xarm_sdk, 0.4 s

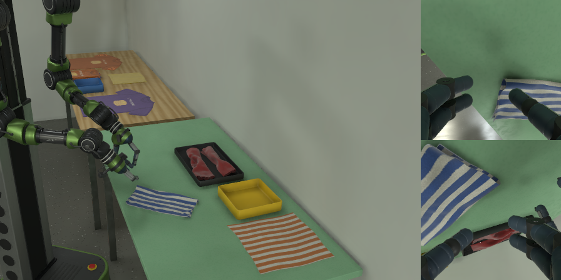R 489 -39 123, 21 69 -69, -77 55 32, 40, tips 0 -29 146, 12 28 147, -12 28 147. L 412 80 91, 27 -20 -94, 96 15 24, 40, tips 0 29 146, 12 -28 146, -12 -28 147. Base. Camera 1186 -1470 1014, -23 87 -43, 96 27 3
right.set_servo_cartesian([488.7, -39.0, 122.7, 154.9, 40.3, -142.7])
right.set_gripper_position(266)
right.move_thumb(0.0, -28.9, 145.5)
right.move_index(11.5, 27.5, 146.5)
right.move_middle(-11.5, 28.0, 146.8)
left.set_servo_cartesian([411.9, 79.7, 91.1, 165.6, 13.6, 95.6])
left.set_gripper_position(269)
left.move_thumb(0.0, 29.0, 145.5)
left.move_index(11.5, -28.0, 146.4)
left.move_middle(-11.5, -27.8, 146.7)
base.move(0.0, 0.0, 0.0)

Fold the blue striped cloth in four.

right.set_servo_cartesian([485.7, -63.4, 104.9, 178.4, 26.6, -107.3])
right.move_thumb(0.0, -28.5, 145.5)
right.move_index(11.5, 27.2, 146.5)
right.move_middle(-11.5, 27.5, 146.7)
left.set_servo_cartesian([411.7, 79.8, 91.1, 165.6, 13.5, 95.6])
left.set_gripper_position(270)
left.move_thumb(0.0, 29.1, 145.5)
left.move_index(11.5, -28.4, 146.4)
left.move_middle(-11.5, -27.9, 146.7)
